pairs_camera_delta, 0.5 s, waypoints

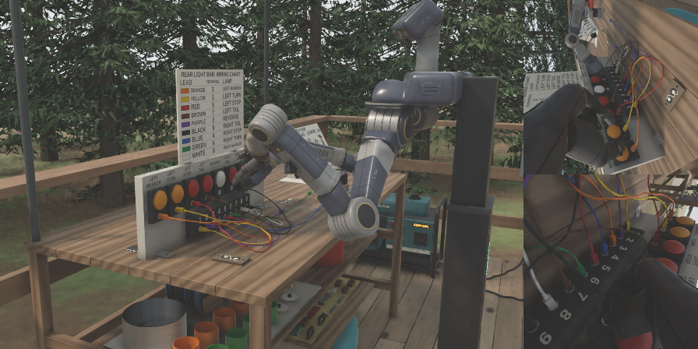R -67 50 1854, -63 48 61, -45 43 -79, 0, tips 11 37 122, 18 58 124, 7 45 63, -10 42 56, -22 42 51. L -54 11 1287, -63 63 46, -46 18 -87, 13, tips 15 -27 124, 15 -67 126, 6 -44 74, -10 -41 66, -21 -39 59. Base. Camera 556, 0 -98 -20

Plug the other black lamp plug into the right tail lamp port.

R: position x=-6 y=-1 z=+4 rotation rx=-0.2 ry=+0.1 rz=+0.3 thumb thumb_x=+7 thumb_y=+22 thumb_z=-9 index index_x=+2 index_y=-22 index_z=-10 middle middle_x=+0 middle_y=+0 middle_z=+0 ring ring_x=+1 ring_y=+0 ring_z=+1 little little_x=+0 little_y=+0 little_z=+0 | L: position x=+1 y=+0 z=+0 grip=+1 thumb thumb_x=+0 thumb_y=+0 thumb_z=-1 index index_x=+0 index_y=+0 index_z=+0 middle middle_x=+0 middle_y=+0 middle_z=+0 ring ring_x=+0 ring_y=+0 ring_z=-1 little little_x=+1 little_y=+1 little_z=-1 | base forward=+0 left=+0 turn_left=+0.0
